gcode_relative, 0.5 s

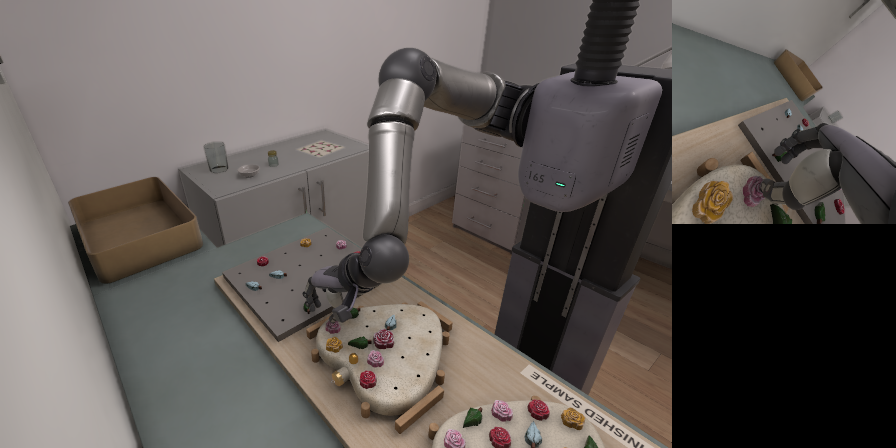R 531 -143 78, 4 -13 -99, 19 -97 13, 31, tips 13 19 104, 20 62 105, 5 63 106, -8 34 55. Base. Camera 808 309 569, -49 -71 -51, -81 59 -5

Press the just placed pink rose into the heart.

G91 G1 X0.8 Y-20.5 Z21.2 A8.0 B1.8 C-7.0 S11.3
M100 (thumb) 0.0 10.7 -1.9
M100 (index) -0.3 -4.5 -0.1
M100 (middle) 0.0 -5.1 -1.1
M100 (ring) 0.0 0.2 -1.4
